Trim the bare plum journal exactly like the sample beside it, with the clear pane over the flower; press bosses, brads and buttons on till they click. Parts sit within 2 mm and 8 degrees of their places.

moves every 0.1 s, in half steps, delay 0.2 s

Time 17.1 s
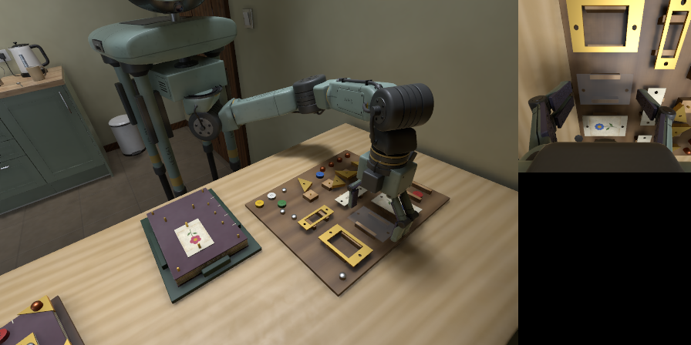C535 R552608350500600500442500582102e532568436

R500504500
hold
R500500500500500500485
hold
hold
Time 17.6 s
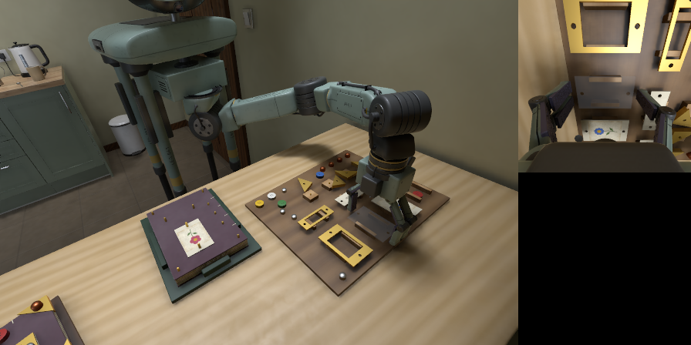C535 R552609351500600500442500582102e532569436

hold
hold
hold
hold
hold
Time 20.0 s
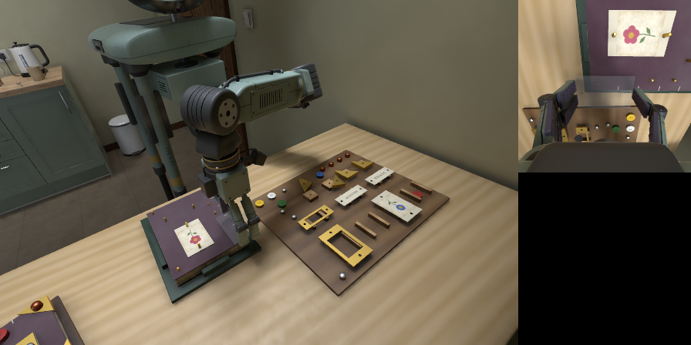C535 R472598346501600500445500583090e519554418

R442504497
R469502498
R486502497
hold
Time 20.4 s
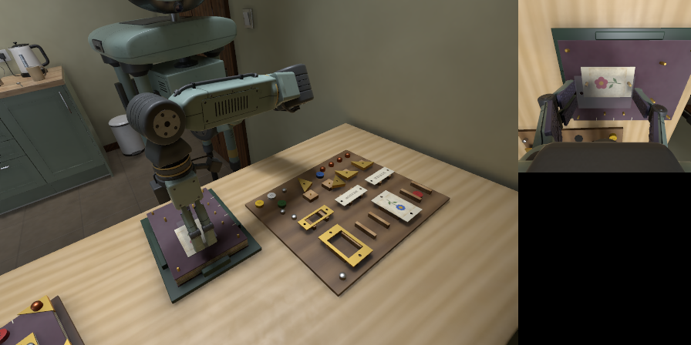C535 R455599345500600500445500584090e514553411

hold
hold
hold
hold
hold
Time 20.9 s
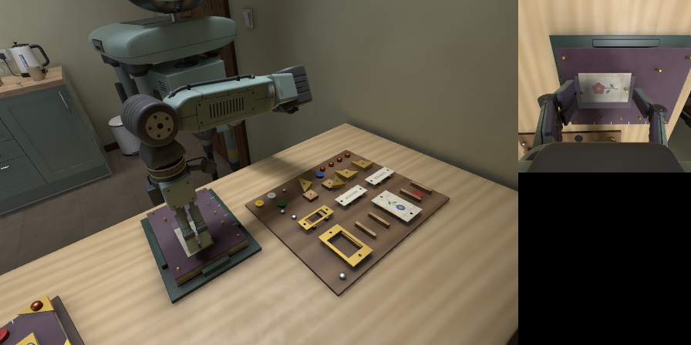C535 R454599345500600500445500584090e514554411

hold
R500502500
R501506501
R500508503
R501510501
R500510500
R500510500
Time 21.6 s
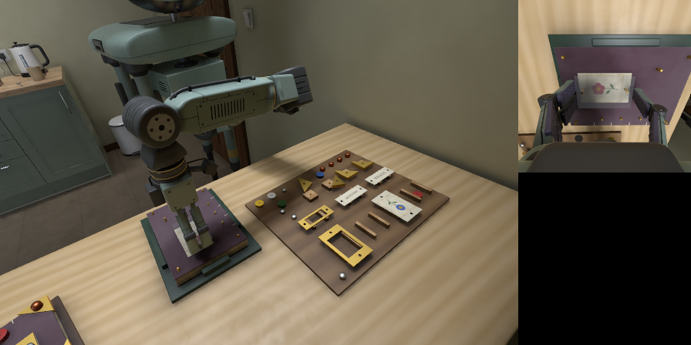C535 R454601345500600500445500584090e515554411

R500510500
R500510500
R500508500
R500508500
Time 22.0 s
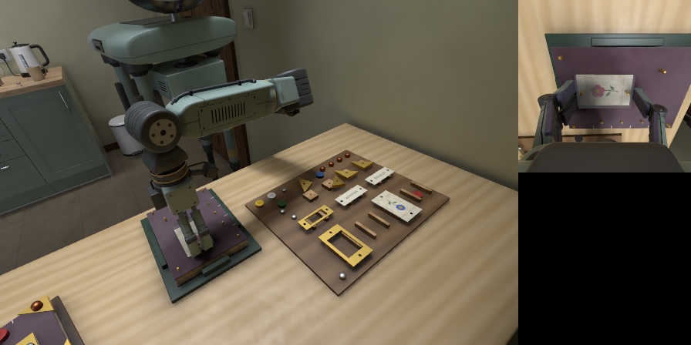C535 R455603345500600500445500584090e515555411

R500506500
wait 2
R500502500
R500500500500498500509
hold
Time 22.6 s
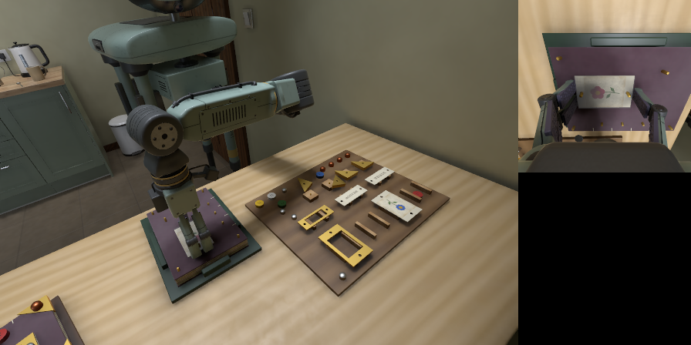C535 R455604345500600500445500584090e515556411

hold
hold
hold
hold
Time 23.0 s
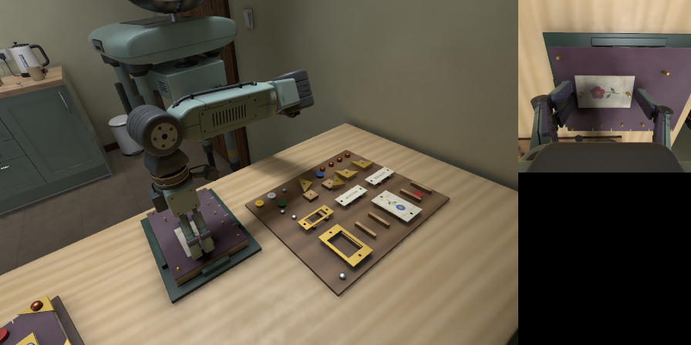C535 R455604345500600500445500583099e515556411

R500494500
R501488501
R511482500e499486507
R525480497500500500503
R561482494
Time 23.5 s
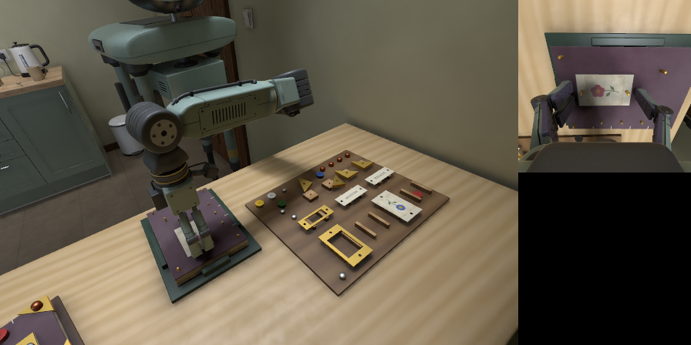C535 R455602345500600500445500583099e515555412

R595488491
R624494486e532512545
R638498486e532514547
R645500487500498497500e528516540
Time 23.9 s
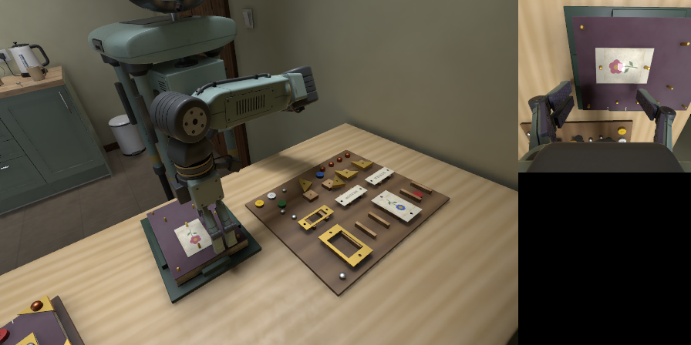C535 R473599343499600500445500583102e520556419

R643504487e523518531
R645508484499498499500e519518524
R641510486e514520514
R628512487e509518505
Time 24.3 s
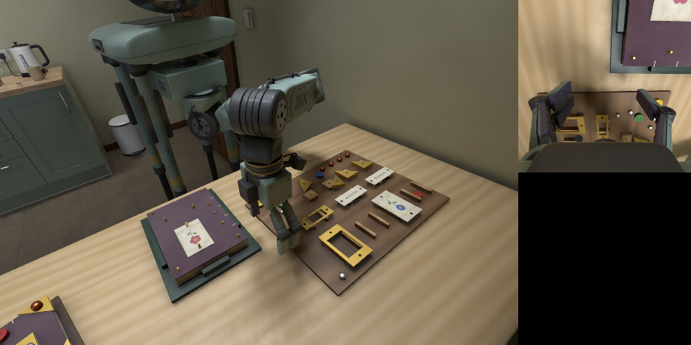C535 R509600340499600500444500583102e526560426

R614514488500498497500e503512497
R590514489e500508494
R559512493
R532508495
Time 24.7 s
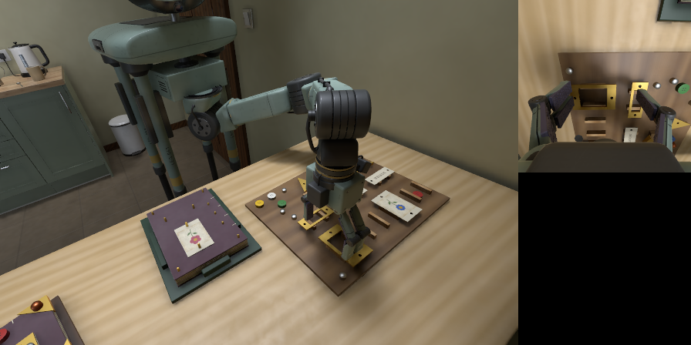C535 R529602338499600500443499582102e527563426

R511506497
R501502499
hold
hold
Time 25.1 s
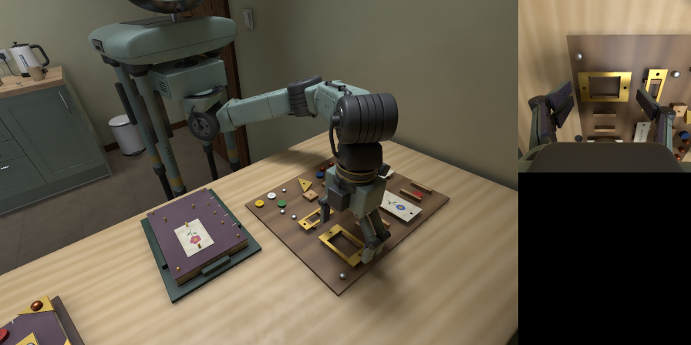C535 R534603338500600500443500582102e527564425

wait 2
R499508499
R499516499
R499522499
R500522500
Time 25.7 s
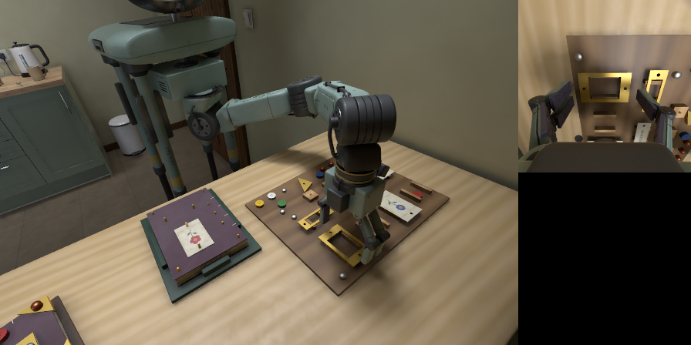C535 R533605338501600500443500582102e527565425

R500516500
R500510500
R500506500
hold
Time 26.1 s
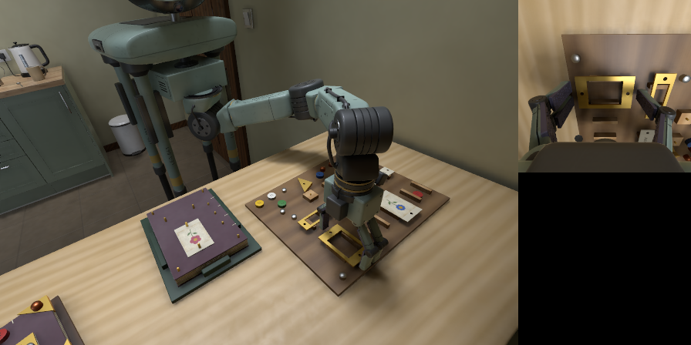C535 R533609337501600500443500582102e528567425

hold
R500500500500500500485
hold
hold
hold
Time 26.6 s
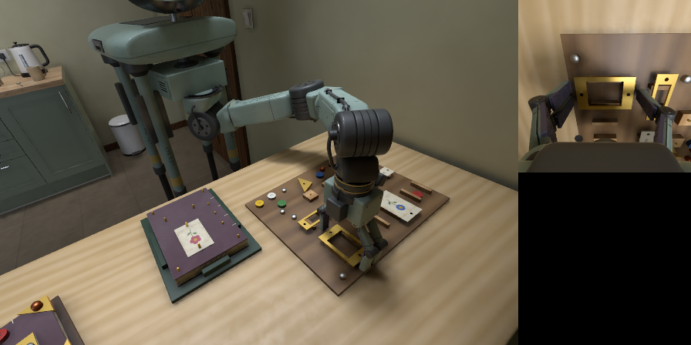C535 R533609337501600500443500582101e528567426

hold
hold
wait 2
R499490499
R494480500
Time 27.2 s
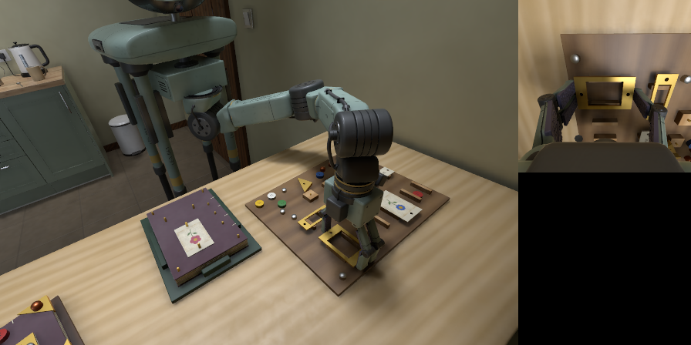C535 R533609337501600500443500582090e528567426

R476468502e493476499
R453462505
R418460507
R389466512
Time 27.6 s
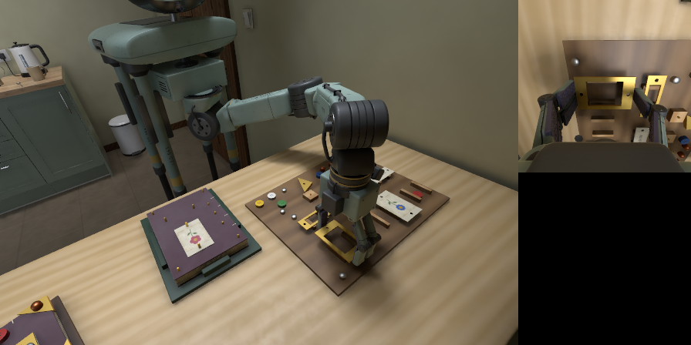C535 R528603338501600500443501582090e527563426

R374478513501502501500e491480497
R369490513e488480492
R366498513500502503500e485484483
R366500513e482488475
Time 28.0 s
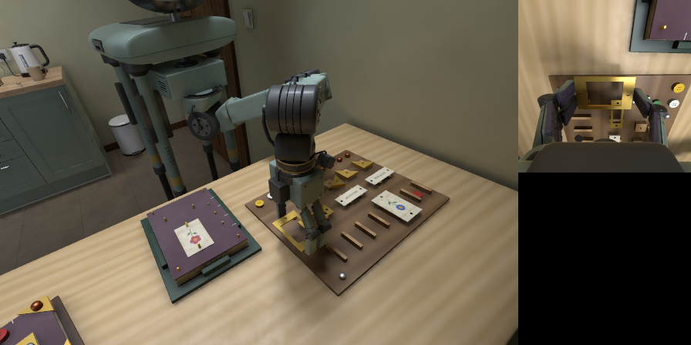C535 R503598340501600500444501583090e525559425

R366500513501502501500e477488467
R366502513e472484462
R374504513e469484460
R390504511e469488460
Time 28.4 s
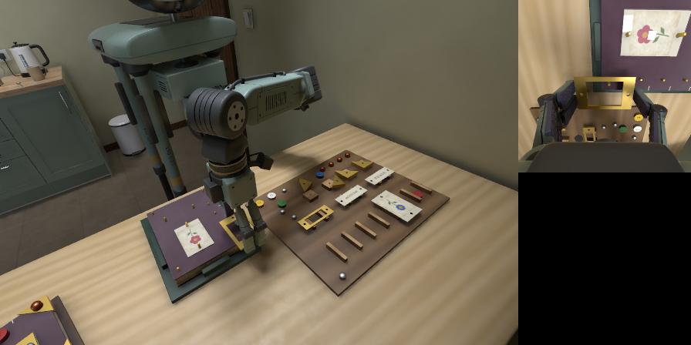C535 R475598343501600500445500583090e520556419

R418504507500502503500e475494468
R445504505
R470504502
R486502500500500500500
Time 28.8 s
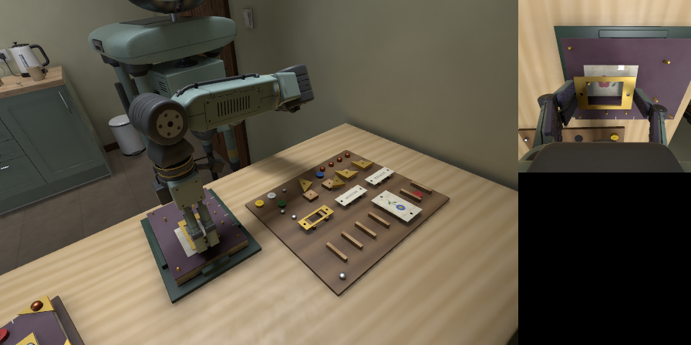C535 R456599345500600500445500584090e515554412

hold
hold
hold
hold
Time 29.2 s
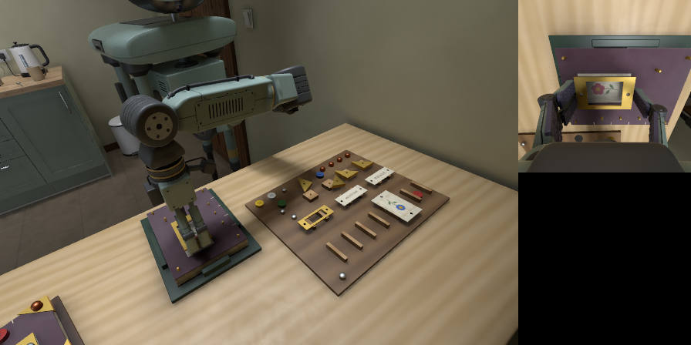C535 R454600345500600500445500584090e514554411

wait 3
R500502500
R500504500
R500506500
R500508500
R500510500
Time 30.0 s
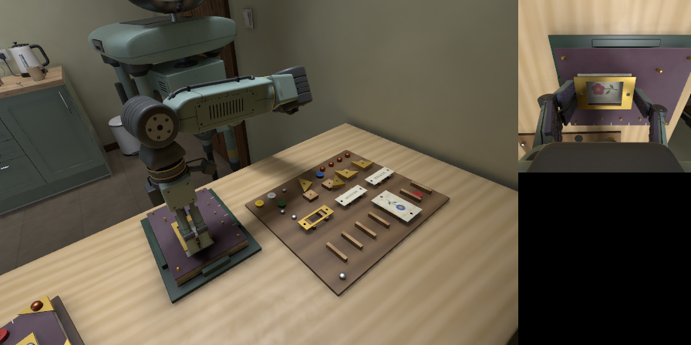C535 R454601345500600500445500584090e514554411

R501508501
R501508501
R500508500
R500508500
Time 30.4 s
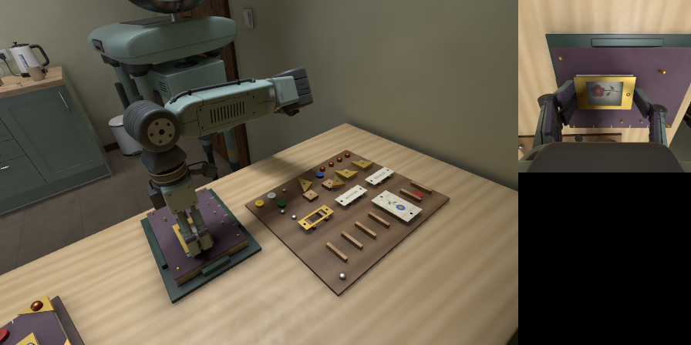C535 R454602345500600500445500584090e515555411

R500506500
R500504500
R500504500
hold
R500504500
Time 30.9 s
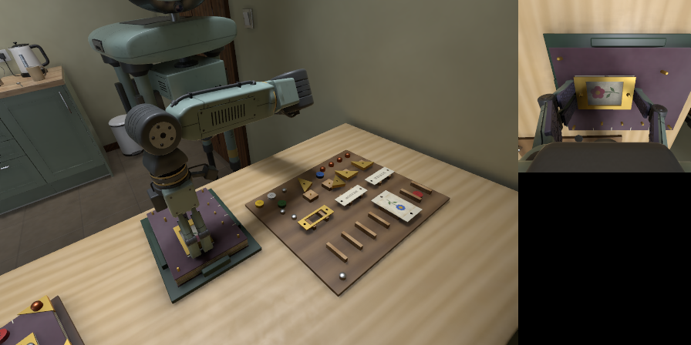C535 R454604345500600500445500584090e515556411

hold
hold
R500500500
R500500500500500500510
R500500500500500500509
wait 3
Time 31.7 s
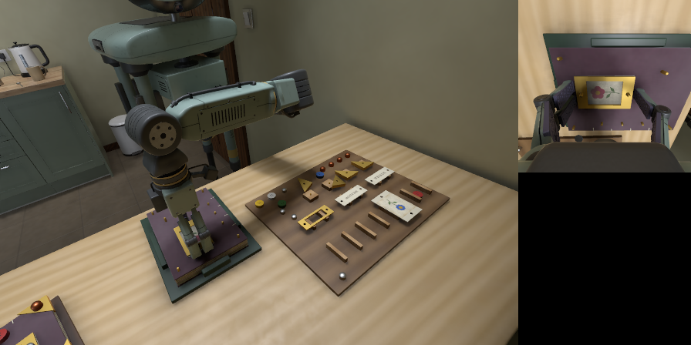C535 R454604345500600500445500584099e515556411

hold
R500492500
R501486501
R507478507500498500500e502484513
R522474515500496500460
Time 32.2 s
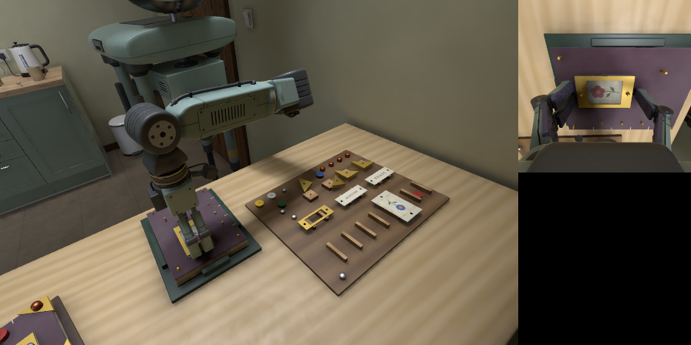C535 R455602345500600500445500584099e515555411

R552474536500492500460
R579482556500486500460e547498581
R602490573500482500500e555502608
R616496584500480500500e555512622
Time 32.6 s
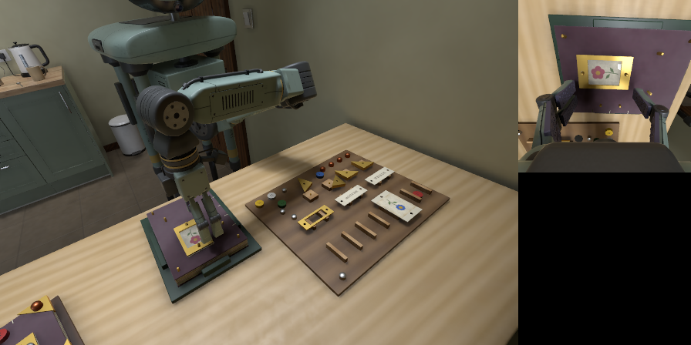C535 R465597353500600500440500580084e521553422

R619502586500480500500e549524625
R618506585503482500500e538526622
R624510588503480500500e527528625
R619512584501480499500e517530618
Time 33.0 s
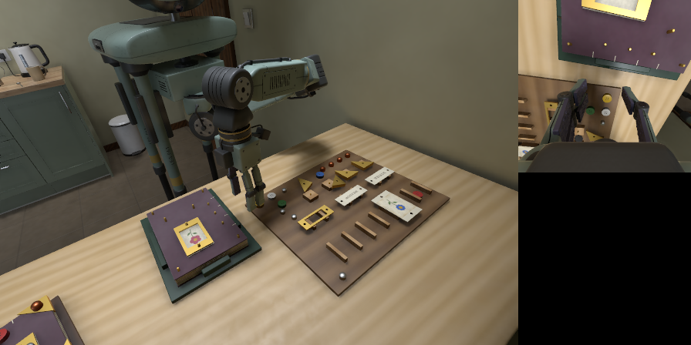C535 R490597371500600499429500571058e531557449

R609514577501482499500e508528607
R596516570501484499500e491500602
R576516553501488499500e485488580
R555512538501492499500e490496551
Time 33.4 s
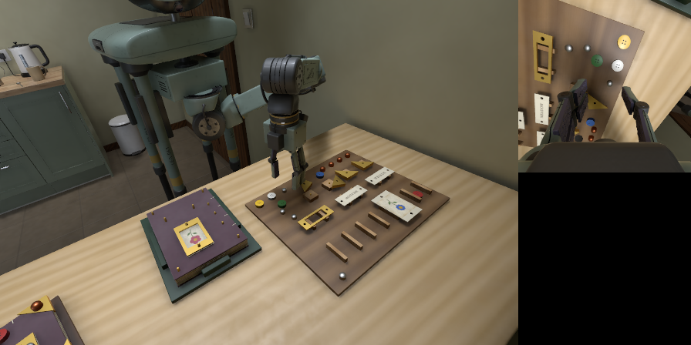C535 R513600387500600499420500560058e533562473

R530510521
R512508508500498500500
hold
hold
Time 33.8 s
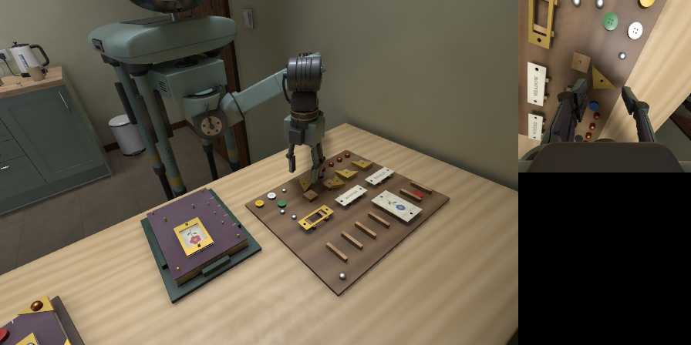C535 R521602393500600499418500557058e531562480

hold
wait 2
R500508500
R500516500
R500522500
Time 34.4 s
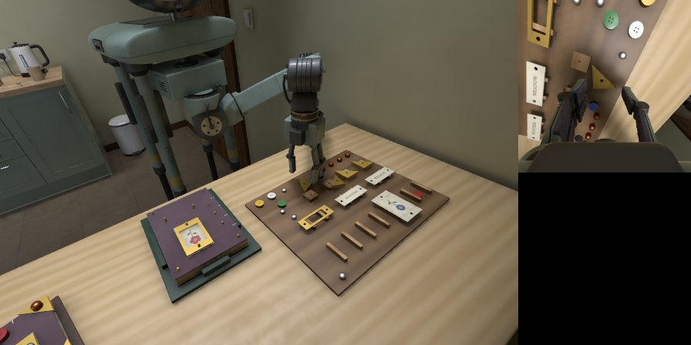C535 R520603393500600500418500557058e532562480

R500524500
R500520500
R500514500
hold
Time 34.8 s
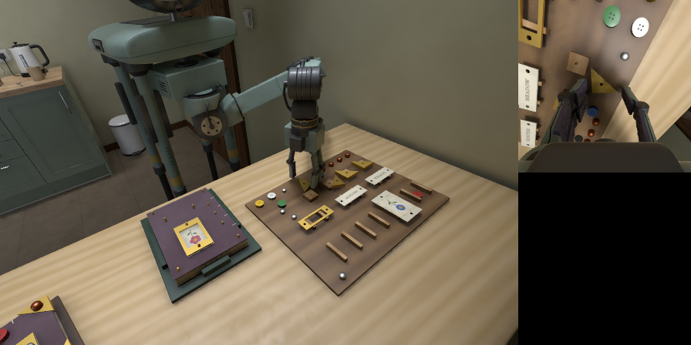C535 R520607393500600500418500557058e532565481

hold
R500500500500502500484
hold
hold
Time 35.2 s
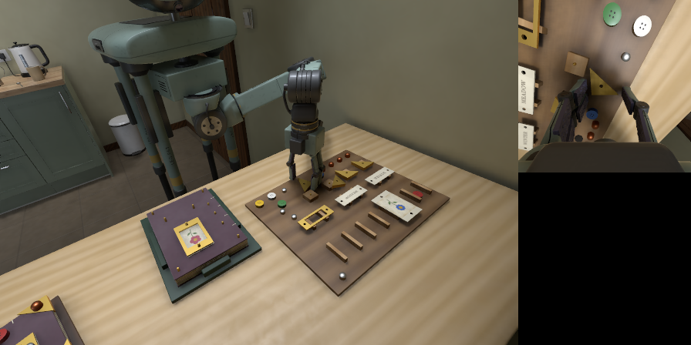C535 R520608393500600500418500558058e532566481

hold
hold
hold
hold
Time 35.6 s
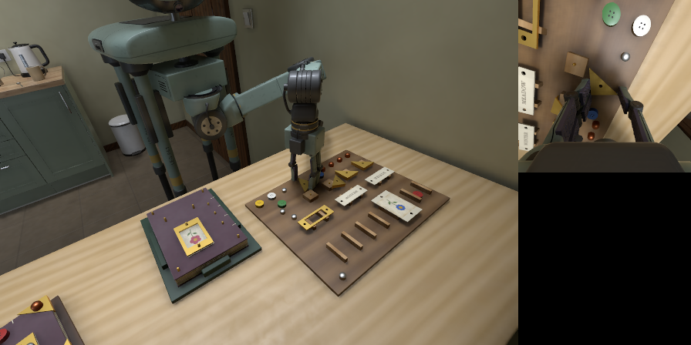C535 R520608393500600500418500558045e532566481

hold
R500490500
R500480500
R500468500e493476496
R500460500
R500456500
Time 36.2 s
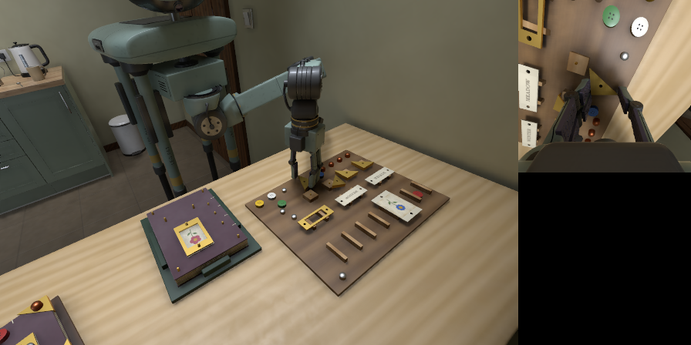C535 R520605393500600500418500558045e532563480

R499464499
R500474500
R499488499
R491496489500502500500
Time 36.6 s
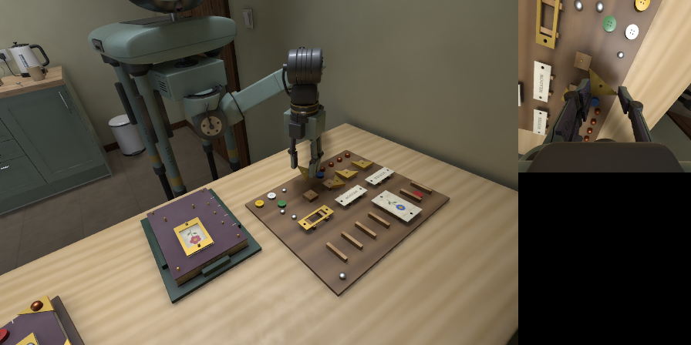C535 R520597393500600500418500558045e531560480

R478500474501506499500
R458500451501510499500e503484445
R440500429500516500500e502482422
R429500415499520501500e501484407
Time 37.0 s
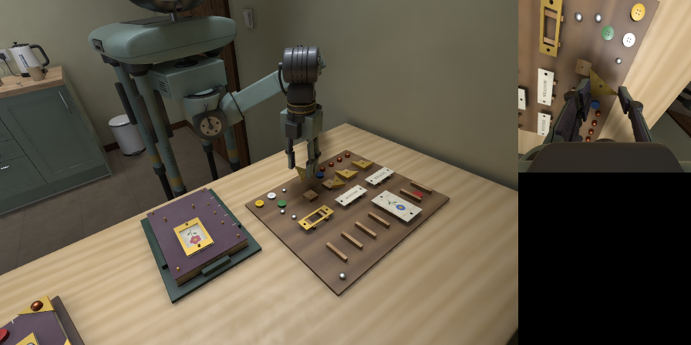C535 R516596387501600500421500561045e531558473

R426500413499520501500e496486400
R424500411500520500500e489486396
R424500411499520499500e482488394
R426502413497520500500e476492397
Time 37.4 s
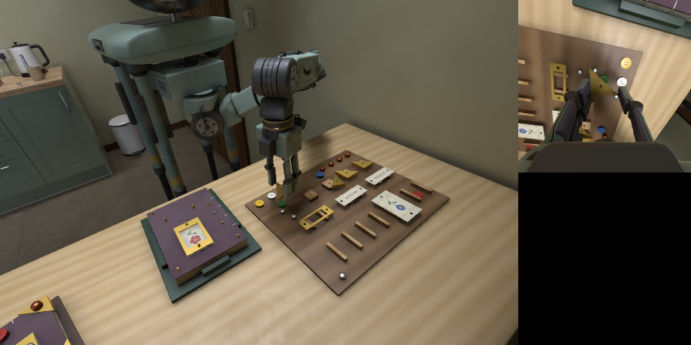C535 R498596367500600501432499573045e530554451

R430500417497520500500e472496404
R440500429499518501500e473498419
R452500443499514501500e475498437
R469500462497508500500
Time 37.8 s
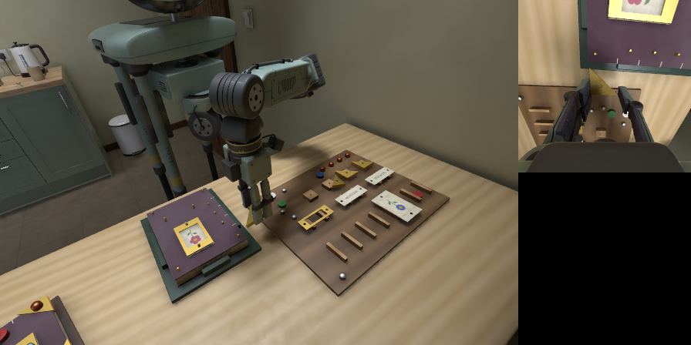C535 R485596351500600501442500581045e524553430

R483500481499504499500
R494500492
R500504497
R500508500499500501500
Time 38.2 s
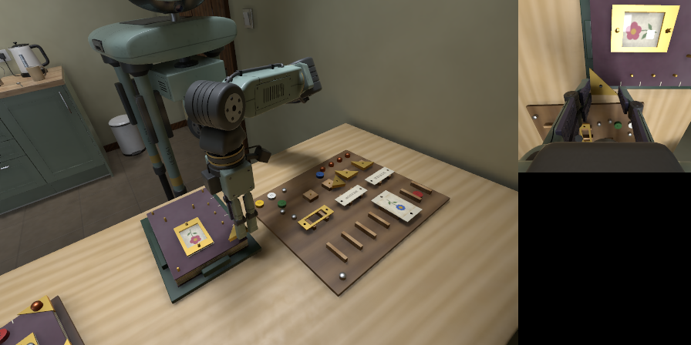C535 R481596346501600500445500584045e522553424

R500510500
R500510500
R500508500
hold
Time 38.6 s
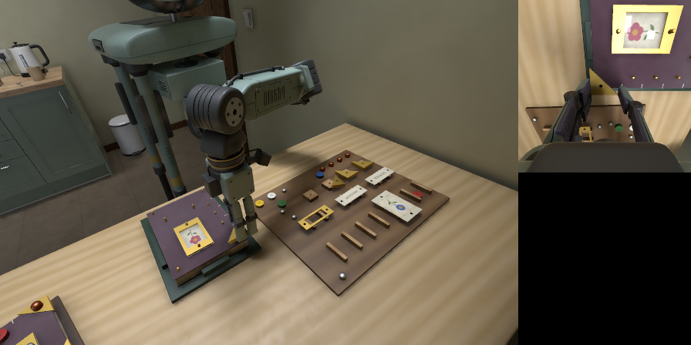C535 R481598346500600500445500584045e522554424

R500502500
hold
hold
hold
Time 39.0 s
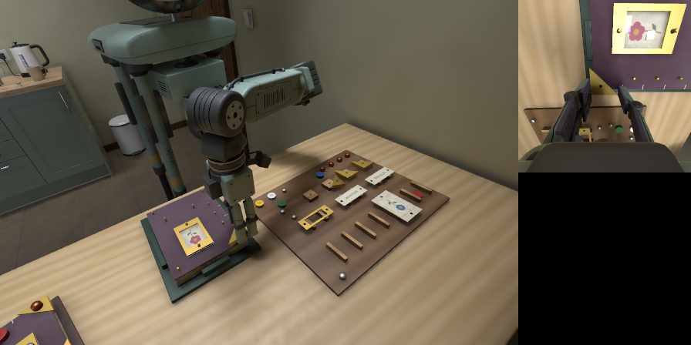C535 R481599346500600500445500584045e522555424

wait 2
R501502501
R501504501
R500506500
R499508501
R499510501
R500508500
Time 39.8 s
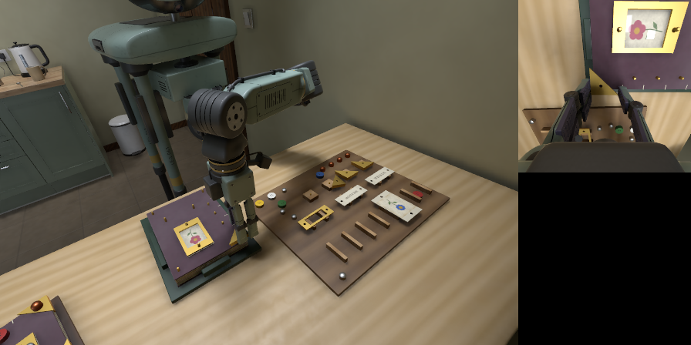C535 R481600346500600500445500584045e523555424

R501506499
R500506500
R500504500
hold
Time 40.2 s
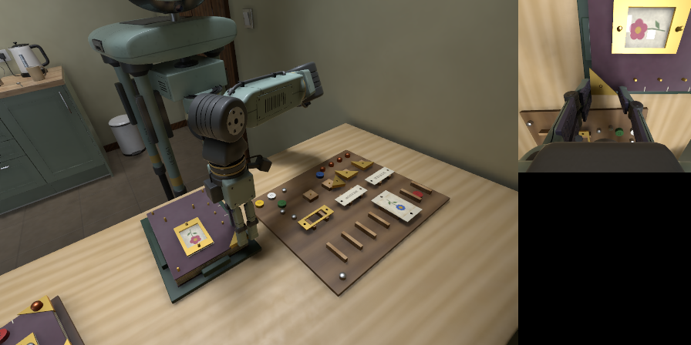C535 R481602346500600500445500584045e523556424

hold
hold
R500502500
R500504500500500500510
R500502500500500500509
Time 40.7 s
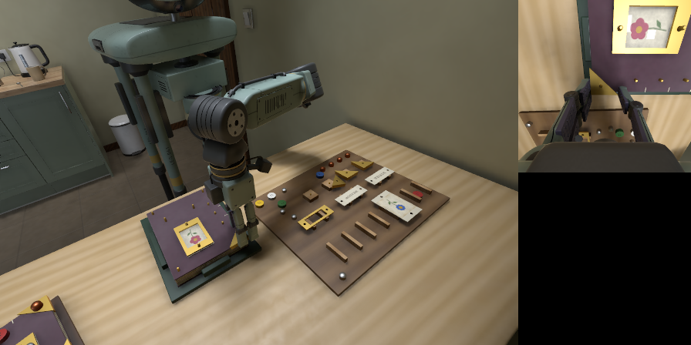C535 R481602346500600500445500584045e523556424

R500502500
hold
hold
hold
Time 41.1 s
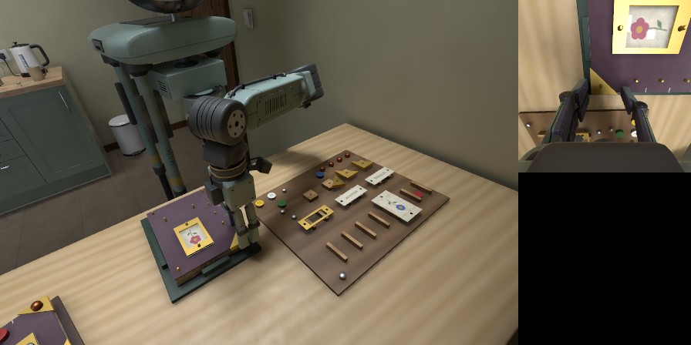C535 R481603346500600500445500584054e523556424

R500496500
R504490504500500500503
R519482515e503488520
R540480530e514490541
R569482552500498500500e527500567
R594490570e533510590
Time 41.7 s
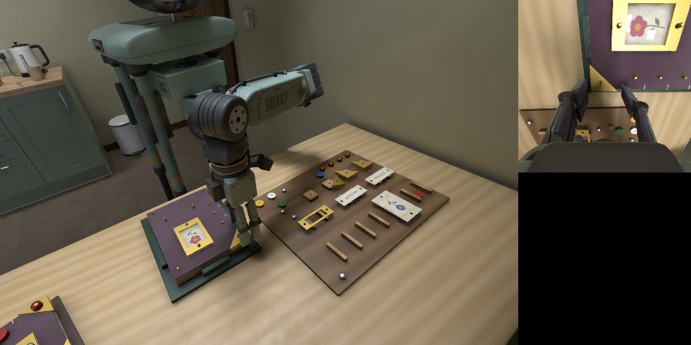C535 R485599349500600500445501584058e525555429

R608494581e533516604
R612498585501498501500e528518607
R612500585e521520603
R611502584501498499500e513524596
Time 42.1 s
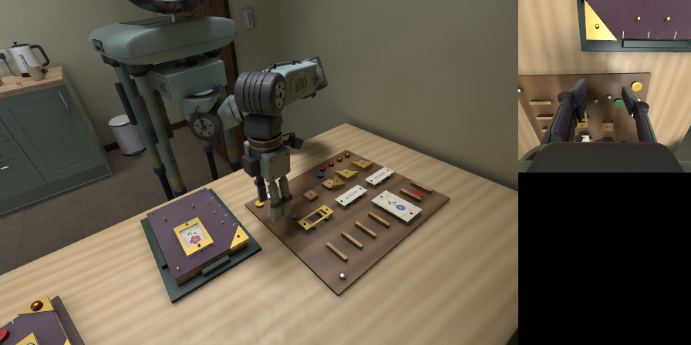C535 R504598363500600499444501583058e532558450

R609504582e508524590
R611508584501498499500e496506591
R604512580e486490584
R591512570501498499500e487498568
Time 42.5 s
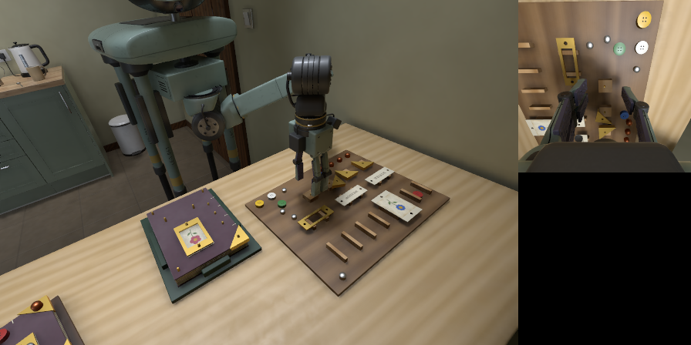C535 R527598381500600499443500582057e533562471

R572510552e493508545
R550510537e496508527
R524508518
R510506507
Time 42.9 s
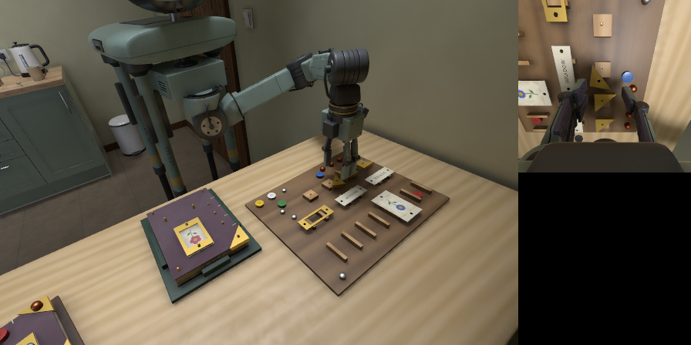C535 R546601396500600500442500582057e531563482

hold
hold
hold
hold
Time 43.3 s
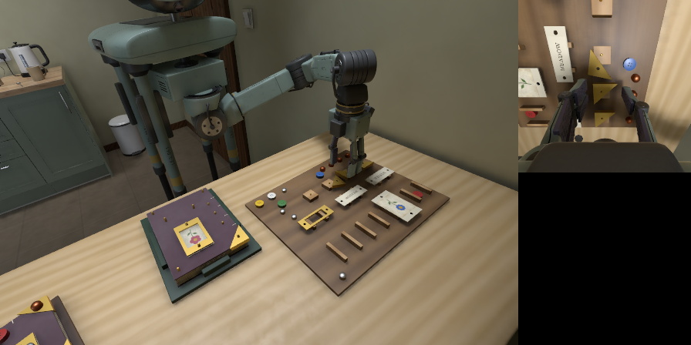C535 R547602397500600500442500582058e531563482

hold
R500506500
R500514500
R499520499
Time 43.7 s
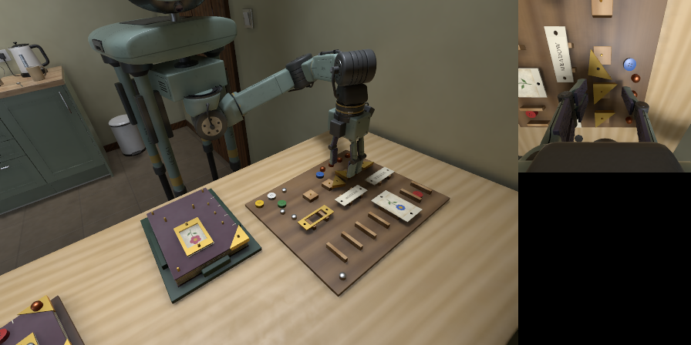C535 R547603396501600500442500582057e531563482

R497522500500502500500
R499516501
R501510501
R500506500
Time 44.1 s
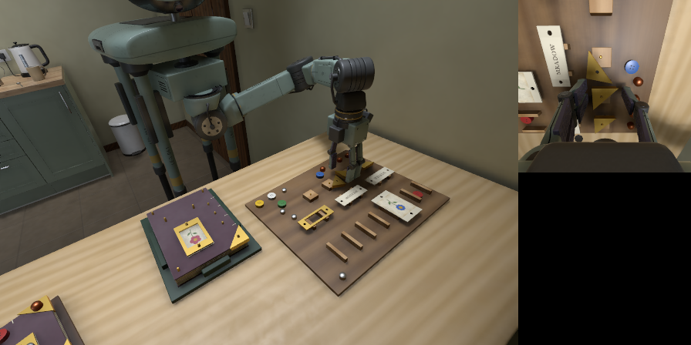C535 R547606396501600500443500582058e532566483

hold
R500500500
R500500500500500500484
hold
